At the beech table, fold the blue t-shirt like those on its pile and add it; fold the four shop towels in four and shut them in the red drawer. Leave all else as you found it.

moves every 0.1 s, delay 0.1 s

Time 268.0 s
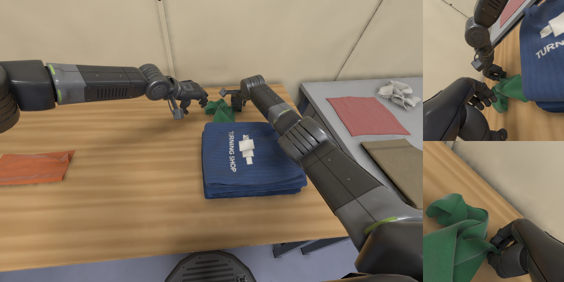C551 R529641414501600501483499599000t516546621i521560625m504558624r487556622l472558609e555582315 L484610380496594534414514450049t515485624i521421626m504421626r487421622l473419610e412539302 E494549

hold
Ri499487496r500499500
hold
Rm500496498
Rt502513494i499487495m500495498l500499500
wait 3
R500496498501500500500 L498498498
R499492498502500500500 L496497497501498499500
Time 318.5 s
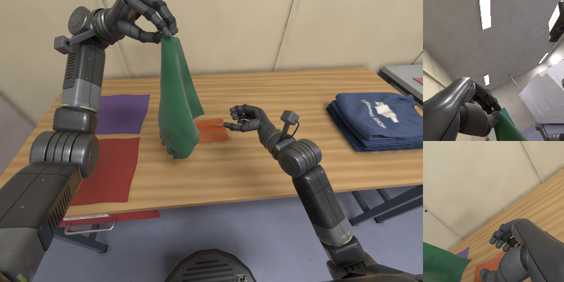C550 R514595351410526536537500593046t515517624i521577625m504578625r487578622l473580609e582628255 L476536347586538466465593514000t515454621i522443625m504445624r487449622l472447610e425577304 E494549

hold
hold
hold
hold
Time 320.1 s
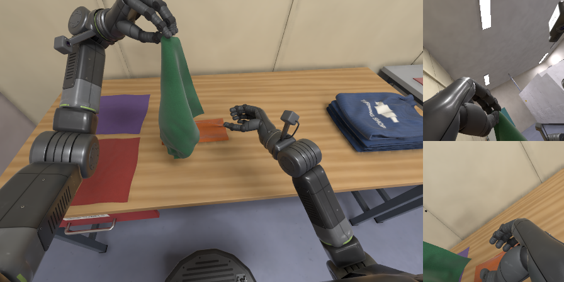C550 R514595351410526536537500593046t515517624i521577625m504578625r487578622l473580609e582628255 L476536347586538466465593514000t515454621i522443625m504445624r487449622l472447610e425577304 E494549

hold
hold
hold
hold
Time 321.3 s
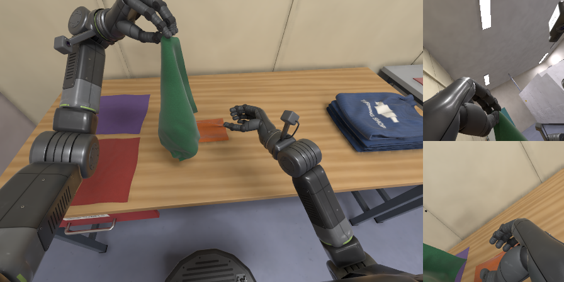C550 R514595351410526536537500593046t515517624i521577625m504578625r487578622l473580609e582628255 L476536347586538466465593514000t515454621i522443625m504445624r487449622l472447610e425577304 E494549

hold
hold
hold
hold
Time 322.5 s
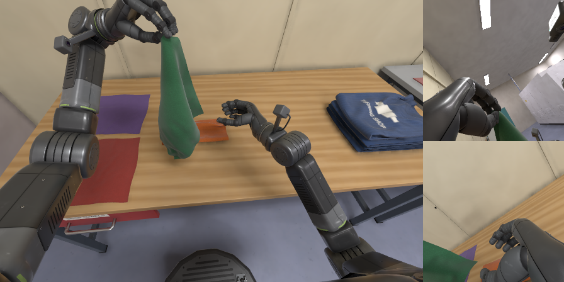C550 R508595357406522527527497596044t515517624i521576625m504576625r487577622l473579609e583626261 L476536347586538466465593514000t515454621i522443625m504445624r487449622l472447610e425577304 E494549

R479500513503491503500t500501500i500499500r500498500l500498500
R478500509503492502500t500504500i500497500m500498500l500499500
R478500506503493502500t500499500i500499500m500499500l500499500
R476501503503493502500t501500500m500499500l500499500
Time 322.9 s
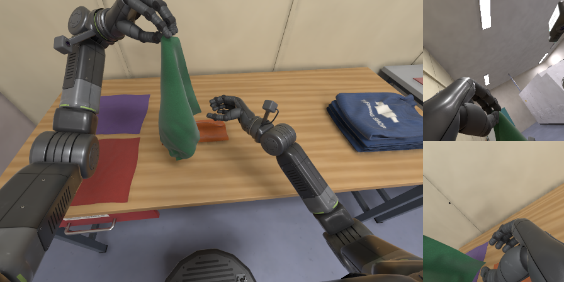C550 R499595362403518517516493599039t515520624i521574625m504575625r487575622l473578609e584622270 L476536347586538466465593514000t515454621i522443625m504445624r487449622l472447610e425577303 E494549

R476501502503494502500t500501500i500499500r500499500
R477502501502495501500t500501500i500499500m500499500l500499500
R479501500502496501500i500500499
R485500499501497501500i500501500
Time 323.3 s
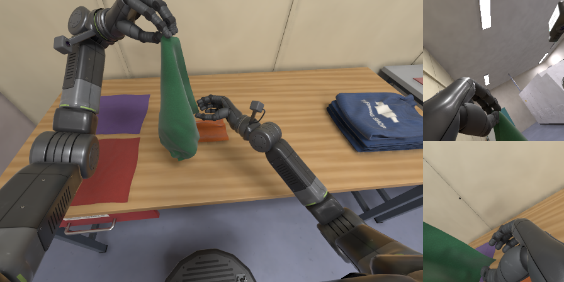C550 R490596362402515509508490599038t515520624i521573625m504574625r487575622l472577609e582620276 L476536347586538466465593514000t515454621i522443625m504445624r487449622l472447610e425578303 E494549

R490500498501498501500i500501500
hold
hold
hold
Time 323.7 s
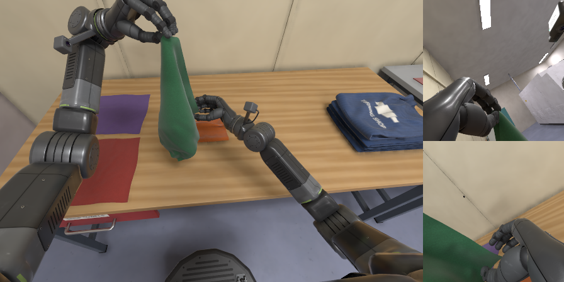C550 R486596362401514507505489599038t515520624i521574625m504574625r487574622l472576609e580620278 L476536347586538466465593514000t515454621i522443625m504445624r487449622l472447610e425578303 E494549

hold
hold
hold
hold
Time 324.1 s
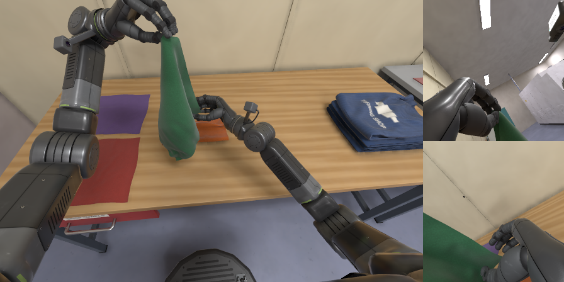C550 R486596362401514507505489599038t515521624i521574625m504574625r487574622l472576609e580620278 L476536347586538466465593514000t515454621i522443625m504445624r487449622l472447610e425578303 E494549

hold
hold
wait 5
Rt500501500r500497500l500497500
Rt500506499i500497500m500498500
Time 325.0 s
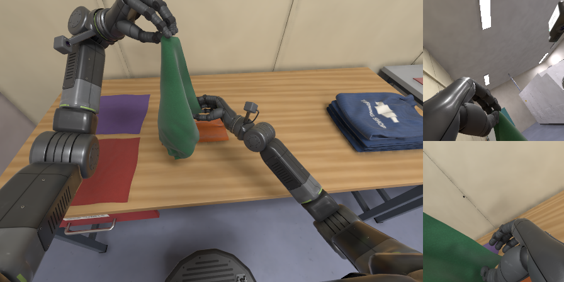C550 R486597362401514507505489599038t515521624i521574625m504574625r487574622l472576609e580620278 L476536347586538466465593514000t515454621i522443625m504445624r487449622l472447610e425578303 E494549

Rt500501500i500499500r500498500l500499500
Rt500504500i500498500l500499500
Rt501509498i500495499m500497499r500495500l500495500
Rt500502500i500496500m500497500r500497500l500497500
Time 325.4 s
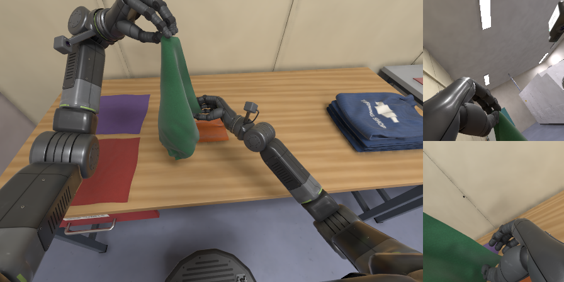C550 R486597362401514507505489599033t515524624i521572625m504572625r487572622l472574609e580620278 L476536347586538466465593514000t515454621i522443625m504445624r487449622l472447610e425578303 E494549

Rt500505499i500497500r500495500l500495500
Rt499496501i500501500m500500501r500501500l500501500
Rt499498501i500501500r500497500l500497500
Rt500504499i500497499m500498499r500497500l500497500
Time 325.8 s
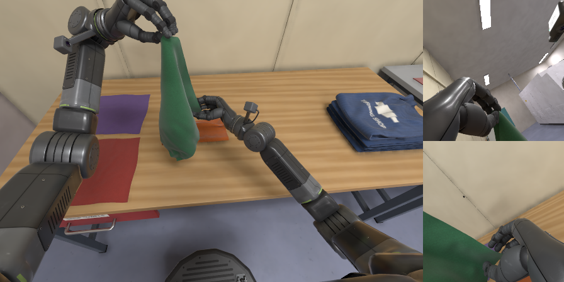C550 R486597362401514507505489599027t515528624i521569625m504570625r487568622l472570609e580620278 L476536347586538466465593514000t515454621i522443625m504445624r487449622l472447610e425578303 E494549

Rt500501501i500497501m500496500r500499500l500499500
Rt501507499i500497500m500497500r500498500l500498500
Rt500498501i500501501m500499501r500501500l500501500
Ri501500500
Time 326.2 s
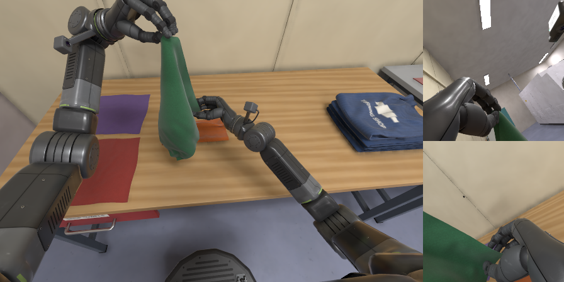C550 R486597362401514507505489599020t515531624i521566625m504567625r487565622l472567609e580620278 L476536347586538466465593514000t515454621i522443625m504445624r487449622l472447610e425578303 E494549

R501499498t500499500i500499500m500499500r500498500l500497500
Rt500506499i500496499m500497499r500495500l500495500
R501498499499500500500t500504500i500496500m500495499r500496500l500497500
R500498499t500504499i500498499m500498499r500496500l501497500
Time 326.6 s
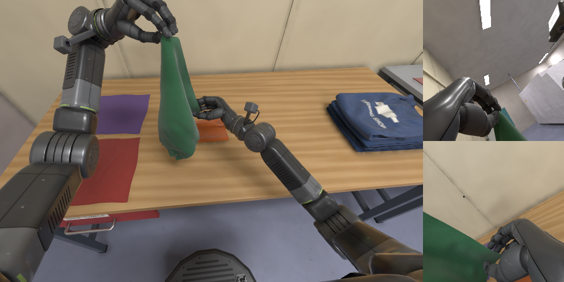C550 R486597362401514507505489599018t515532624i521564625m504565625r487563622l472564609e580620278 L476536347586538466465593514000t515454621i522443625m504445624r487449622l472447610e425578303 E494549

Rt500498500i500500501m500499500r501500500l501500500
Rt500502500i500499500r500498500l500498500
Rt501510498i499495499m500497500r500498500l500497500
Rt500499501i500498500m500499500r500501500l500501500
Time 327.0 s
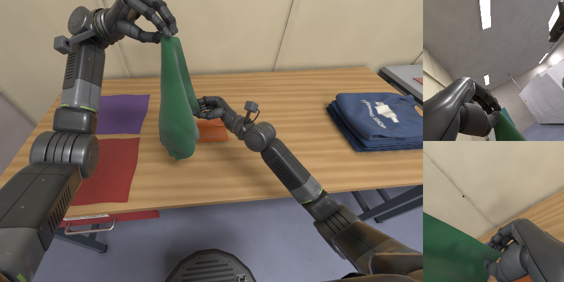C550 R486596362401514507505490599015t515533624i521563625m504563625r488560622l472563609e580620278 L476536347586538466465593514000t515454621i522443625m504445624r487449622l472447610e425578303 E494549

Rt499498500r500498500l500498500
Rt500503499i500498500m500499500r500497500l500497500
Rt500502500i500497500m500496500r500497500l500497500
R501498499t500502501i500496500
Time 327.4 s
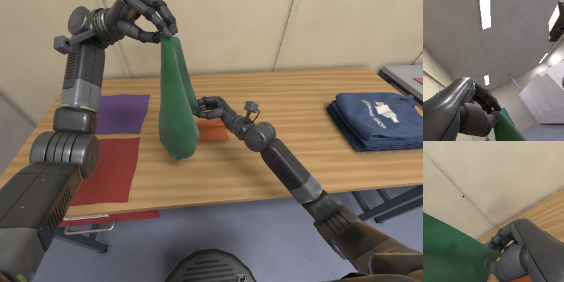C550 R486596362401514507505490599009t516537623i521560625m504561625r487558622l472560609e580620278 L476536347586538466465593514000t515454621i522443625m504445624r487449622l472447610e425578303 E494549

Rt500498501i500500501m499500500r500498500l500498500
Rt500508497i500495498m500498499r500496500l500497500
Rt502518493i499490496m500495498r500496500l500496500
hold
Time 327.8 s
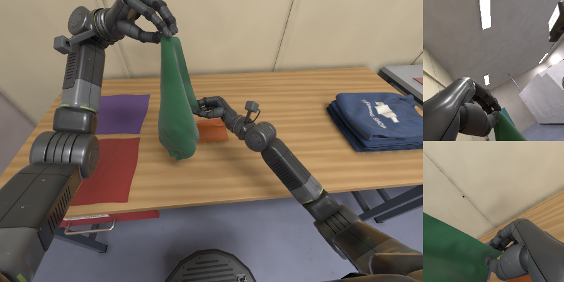C550 R487596362401514507505490599001t516541623i521556624m504558625r487555622l472557609e580620278 L476536347586538466465593514000t515454621i522443625m504445624r487449622l472447610e425578303 E494549

Rt502515494i499491497m500496499
R500499498t502515494
Rm500498499r500499500
Rt502515494i500489496m500497499l500499500
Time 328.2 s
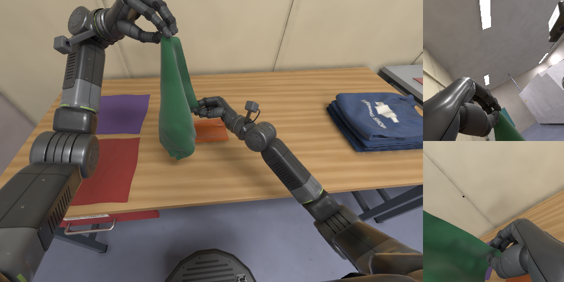C550 R487596362401514507505490599000t515544622i520556625m504555624r488553622l472555609e580620278 L476536347586538466465593514000t515454621i522443625m504445624r487449622l472447610e425578303 E494549

Rr500499500
Rr500499500
Rt502515494i499488496m501497499l500499500
Rr500499500
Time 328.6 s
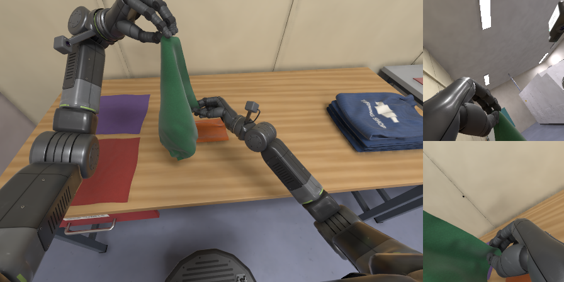C550 R487596362401514507505490599000t515545622i521556625m504554624r487552622l472554609e580620278 L476536347586538466465593514000t515454621i522443625m504445624r487449622l472447610e425578303 E494549

Rt502515493l500499500
Ri499487495m500496499r500498500l500498500
Rt503515493
Ri499487495
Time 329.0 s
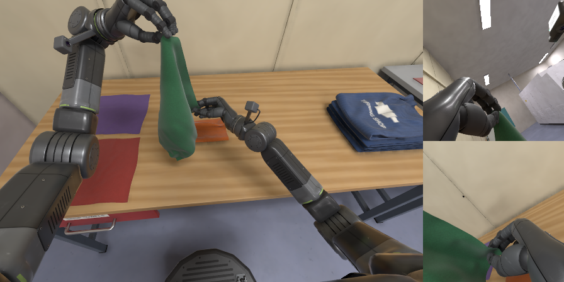C550 R487596362401514507505490599000t515546622i521556626m504554624r487550622l472552609e580620278 L476536347586538466465593514000t515454621i522443625m504445624r487449622l472447610e425578303 E494549

Rm500496498
Rt503515493i499487495
hold
hold
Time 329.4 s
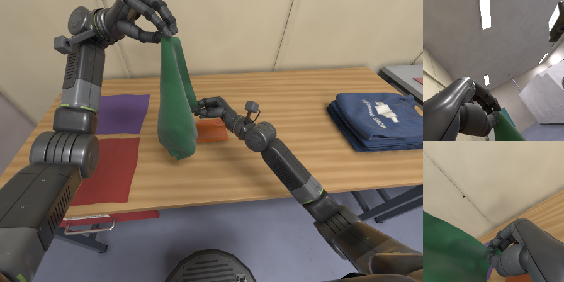C550 R487596362401514507505490599000t514546622i521555626m504553624r487550622l472552609e580620278 L476536347586538466465593514000t515454621i522443625m504445624r487449622l472447610e425578303 E494549

hold
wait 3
R501498499500499499500 L499499499
R502497500500499498500 L498499499500499501500
R505496500501500496500 L496499499501498502500
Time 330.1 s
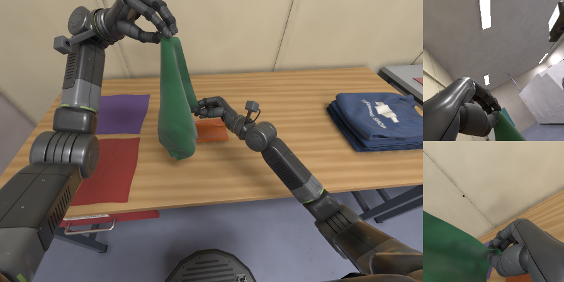C550 R487596362401515506505490599000t514546622i521555626m504553624r487550622l472552609e580620278 L476536347586538466465593514000t515454621i522443625m504445624r487449622l472447610e425578303 E494549

R506494499501499494500 L495499498501498502500
R508491499502499492500 L493498498500497503500
R510489500502498490500 L491498499500496503500
R513488501502498489500 L489499500501495504500
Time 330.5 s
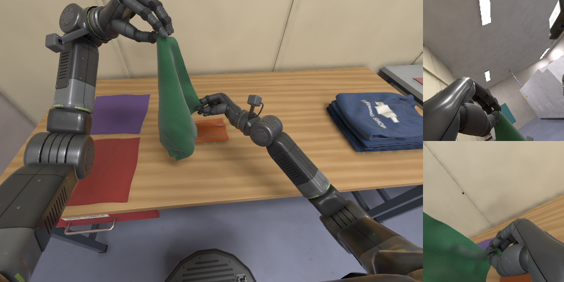C550 R490594362403523505503488599000t514546622i521555626m504553624r487550622l472552609e583617280 L474536347586541469461591513000t515454621i522443625m504445624r487449622l472447610e423578303 E494549

R514486501503498487500 L488500500501495505500
R515485501503498485500 L487500499501494506500
R515484501504497483500e520472519 L487499499501494506500
R516483501504497483500 L487501500500493506500
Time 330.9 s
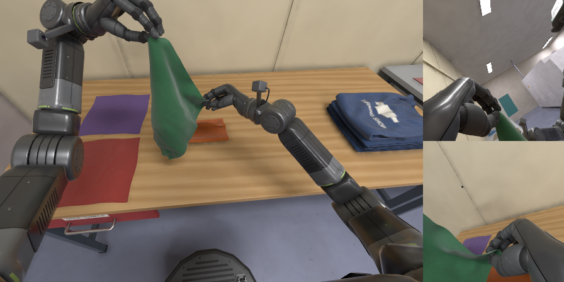C550 R496590363409541504497484599000t514546622i521555626m504553624r487550622l472552609e590610285 L469537347585548477453588511000t515454621i522443625m504445624r487449622l472447610e418577301 E494549

R515483500503497484500 L487502500500493506500
R514483500503497484500 L487505501501493506500
R514483500504497483500 L487506501501494506500
R513484499504497483500 L488509501501494506500
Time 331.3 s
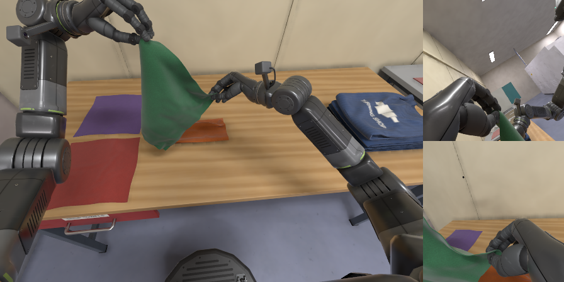C550 R502584363421561503489481598000t514546622i521555626m504553624r487550622l472552609e596599292 L464538348582555485445584506000t515454621i522443625m504445624r487449622l472447610e412577299 E494549

R512484499503497483500 L490510501501494507500
R511484499503497483500 L491511501501493507500
R511484499504497483500 L491512502501493506500e486502491
R510485498504497484500 L491514502501493506500
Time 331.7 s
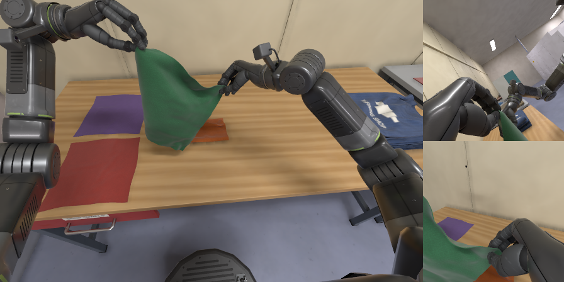C550 R508579364437577503481480596000t514547622i521555626m504553624r487550622l472552609e599588298 L459543350578562493437578501000t515454621i522443625m504445624r487449622l472447610e408578297 E494549

R509486498504497484500 L492516502501494506500
R508487498503497483500 L494517502500494506500
R507486498503498483500 L495518503500493506500
R505486498504498483500 L497518503501493506500
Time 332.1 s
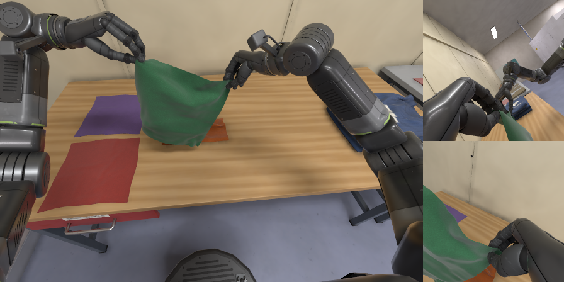C550 R512574363456590505472481594000t514547621i521556626m504553624r487550622l472552609e599579303 L456551352573569500431573496000t515454621i522443625m504445624r487449622l472447610e403580293 E494549

R504487497504497484500 L497520503501493506500
R504489497503497484500 L498519503501494506500
R504489497503498485500 L498519503501494506500
R502491497503498487500 L499517502501495505500
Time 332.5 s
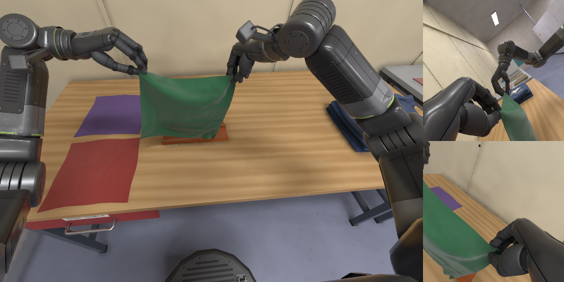C550 R515570363477597509465483592000t514547621i521556626m504553624r487550622l472552609e596571308 L455559354566575507426567490000t515454621i522443625m504445624r487449622l472447610e400584290 E494549

R501492497503498489500 L499515502501495504500
R501494498502498491500 L500511502500496503500
R501495498501499493500 L500509501500498503500
R501496498501499496500 L501506500500499502500
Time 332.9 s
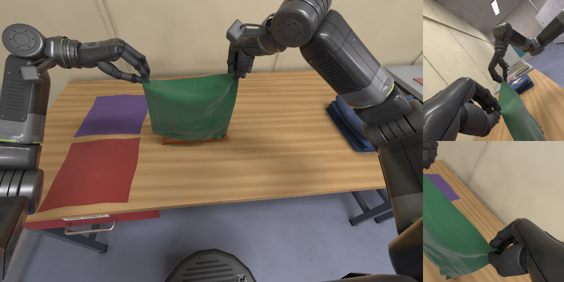C550 R516568362491599512460486591000t514547621i521556626m504553624r487550622l472552609e593565311 L455565355562578511423563486000t515454621i522443625m504445624r487449622l472447610e399586287 E494549

R501497498501500497500 L501504500500499501500
hold
hold
hold
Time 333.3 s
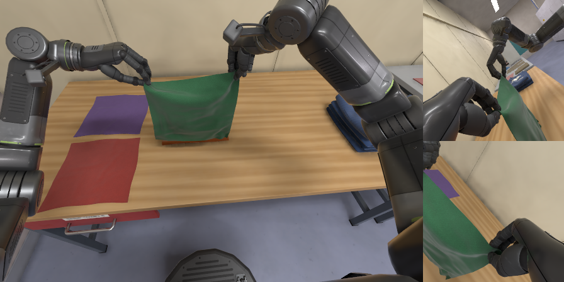C550 R516567362495599513460486590000t514547621i521556626m504553624r487550622l472552609e592564311 L455567356560579512423562485000t515454621i522443625m504445624r487449622l472447610e399587286 E494549

hold
hold
hold
hold
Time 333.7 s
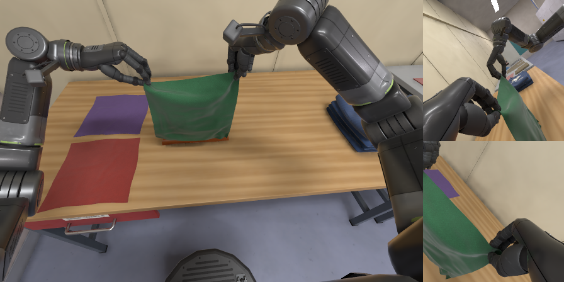C550 R516567362495599513460486590000t514547621i521556626m504553624r487550622l472552609e592564311 L455567356560579512423562485000t515454621i522443625m504445624r487449622l472447610e399587286 E494549

hold
hold
hold
hold
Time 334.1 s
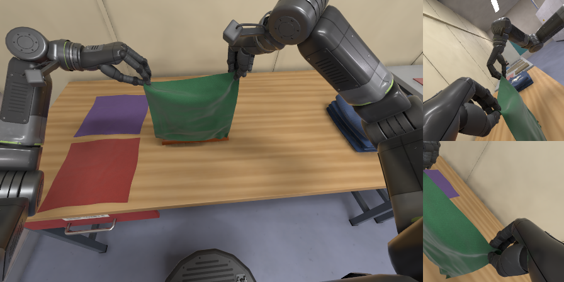C550 R516567362495599512460486590000t514547621i521556626m504553624r487550622l472552609e592564311 L455567356561579512423562485000t515454621i522443625m504445624r487449622l472447610e399587286 E494549

hold
R500501500 L500501499
R500503500 L500504499
R500508500 L500509499
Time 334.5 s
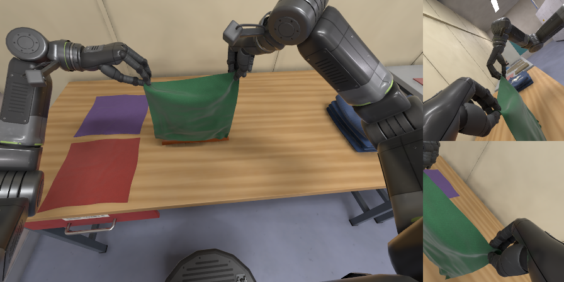C550 R516568362495599512460486590000t514547621i521556626m504553624r487550622l472552609e592564311 L455568356560579512423562485000t515454621i522443625m504445624r487449622l472447610e399587286 E494549

R501513499 L500512499
R501518498 L500517499
R501522498500499500500 L500522498
R501525497499499500500 L500526497
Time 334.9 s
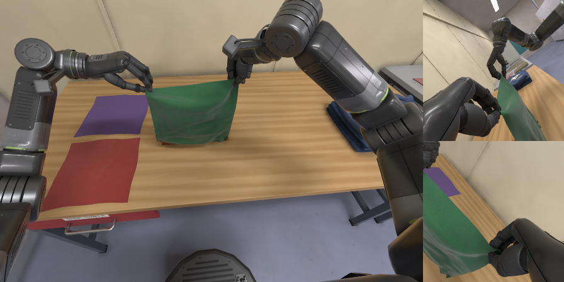C550 R516574362495599512459487590000t514547621i521556626m504553624r487550622l472552609e593567310 L454574356561579512423562485000t515454621i522443625m504445624r487449622l472447610e399590285 E494549

R501527496498499499500 L500527495500500501500
R502527489497497498500 L501527489500500502500
R502526482495496498500 L502526482500500502500e491516480
R503526476494496497500e510507492 L503525476500500502500
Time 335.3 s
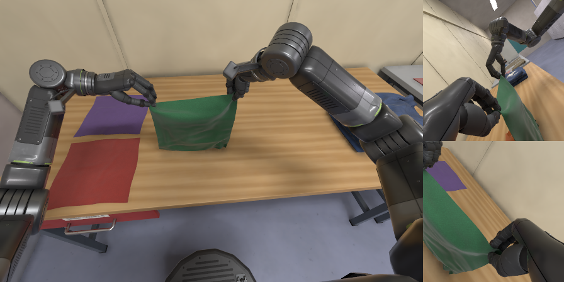C550 R517585359496600509456490589000t514547621i521556626m504553624r487550622l472552609e595572307 L455585353559580512422560485000t515454621i522443625m504445624r487449622l472447610e399596280 E494549

R503524474494496497500 L503524473500500502500
R503522474495496497500 L503522472500500502500
R503522474495495497500 L503522473499500502500
R502521473494495497500 L503521473
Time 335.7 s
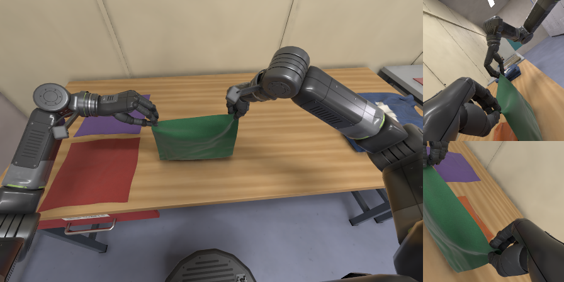C550 R518595349500600501451499587000t514547621i521556626m504553624r487550622l472552609e599575304 L456595343557581512420558485000t515454621i522443625m504445624r487449622l472447610e395602270 E494549

R502520472494495497500 L503520472500500501500
R503519472495496497500 L503519471500500502500
R503518471495496497500 L504518470
R503516471495496497500 L503517470
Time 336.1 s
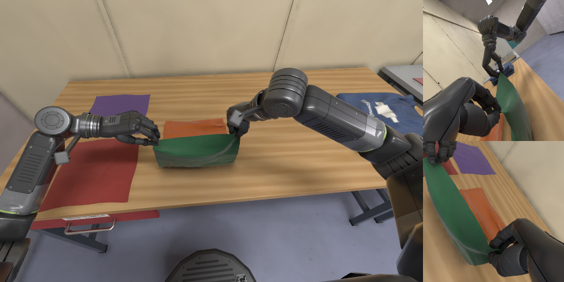C550 R519603338504600494446507584000t514547621i521556626m504553624r487550622l472552609e602579301 L457603332555583512419556484000t515454621i522443625m504445624r487449622l472447610e392607259 E494549

R503516471495496497500 L504517470499500501500
R503515471496496497500 L503515470499500502500
R503515471496497497500 L503514471
R503513473496497497500 L503513473500501502500
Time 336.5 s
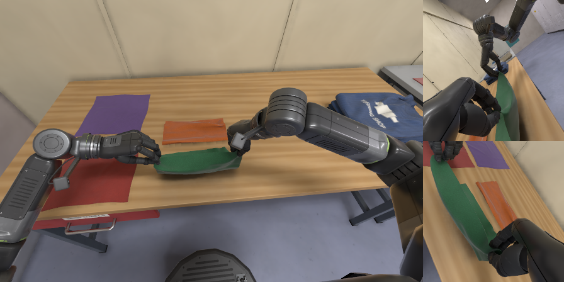C550 R521610327509599488442515580000t514547621i521556626m504553624r487550622l472552609e604581298 L458610320554584511418555483000t515454621i522443625m504445624r487449622l472447610e389610247 E494549

R503510477497498498500 L503511477
R502508481497498498500 L502508481
R502506485 L502506485499500501500
R501504490498499499500 L502504490
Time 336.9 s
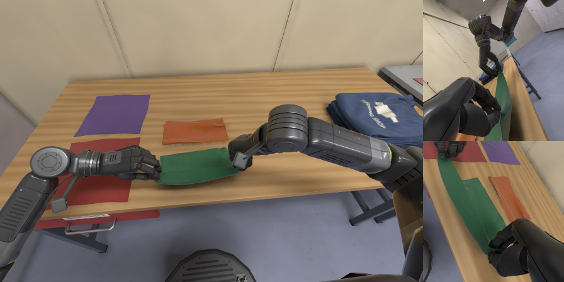C550 R522614318512598484440520578000t514547621i521556626m504553624r487550622l472552609e606583296 L459615311552585511417553484000t515454621i522443625m504445624r487449622l472447610e387610238 E494549

R501502494499499499500 L501502494
L500501497
hold
hold
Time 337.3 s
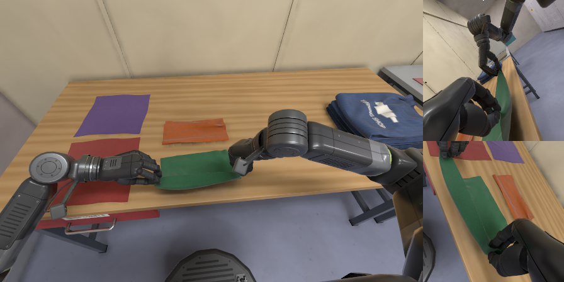C550 R522615315514598483440521577000t514547621i521556626m504553624r487550622l472552609e606584296 L459616309552585510417553484000t515454621i522443625m504445624r487449622l472447610e387610235 E494549

hold
hold
hold
R500500501 L501499501
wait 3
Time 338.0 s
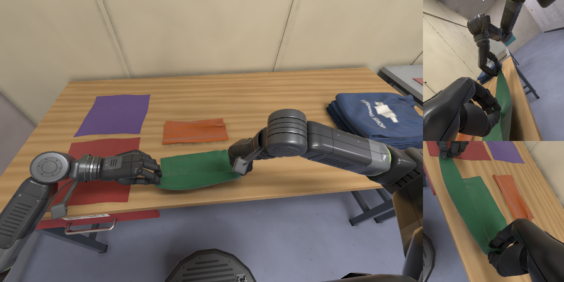C550 R522615316513598483439521577000t514547621i521556626m504553624r487550622l472552609e606584296 L459616309552585510417553484000t515454621i522443625m504445624r487449622l472447610e387610235 E494549

R500500502501500501500 L500500503
R499500506502501501500 L499500506
R498501511503502502500 L498501511
R497502516504503504500 L497502516500500501500
R496504522506504505500 L497504521
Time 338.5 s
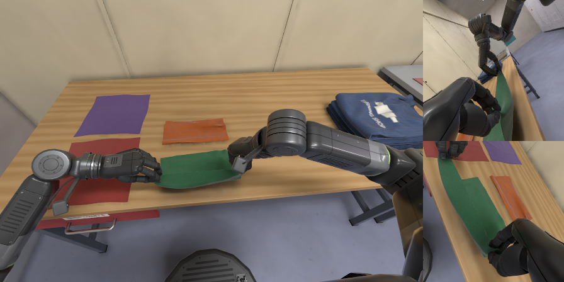C550 R521616318512598486440519578000t514547621i521556626m504553624r487550622l472552609e606584295 L459616311552585510417553484000t515454621i522443625m504445624r487449622l472447610e387611237 E494549

R496506526508505506500 L496505525500500502500
R495508528510507506500 L496507527
R495510529511508506500e500507495 L495508528500500502500
R495513529511508506500e499509495 L495511528
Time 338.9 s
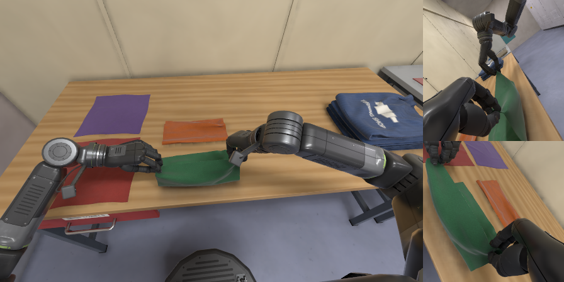C550 R519618328503600495445506583000t514547621i521556626m504553624r488550622l472552609e606587293 L457619321550586510416551484000t515454621i522443625m504445624r487449622l472447610e390611245 E494549

R496514528511508506500 L495513528500500502500
R496516526510508506500 L496516526
R496517525511509506500 L496516525500499502500
R496519524511508505500 L496519523500499502500
